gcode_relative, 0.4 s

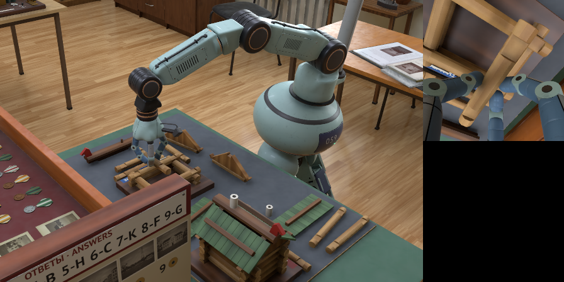R -134 -669 118, 0 3 -100, -3 -100 -3, 17, tips 0 -22 146, 11 10 143, -9 10 143. Base. Camera 888 -1419 965, -61 60 -53, 69 72 2

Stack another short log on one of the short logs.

G91 G1 X14.1 Y-31.8 Z-27.2 A0.5 B-0.3 C0.5 S2.5
